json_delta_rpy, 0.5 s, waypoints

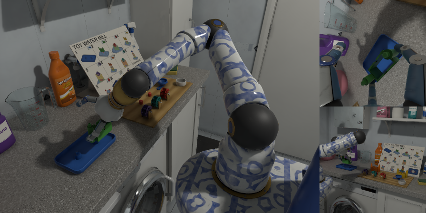R 535 29 120, 70 -4 -71, -71 3 -70, 120, tips 0 -76 147, 57 30 147, -57 30 147. Base. Camera 74 485 559, 37 -76 -54, -91 -42 -2

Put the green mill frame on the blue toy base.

{"arm": {"position": {"x": -4.7, "y": 38.2, "z": 0.0}, "rotation": {"roll": -0.2, "pitch": 0.7, "yaw": 0.5}, "grip": 0.74, "thumb": {"thumb_x": 0.0, "thumb_y": -0.1, "thumb_z": 0.0}, "index": {"index_x": -8.9, "index_y": -1.4, "index_z": 0.6}, "middle": {"middle_x": 9.0, "middle_y": -1.3, "middle_z": 0.6}}, "base": {"forward": 0.2, "left": 0.1, "turn_left": 0.0}}
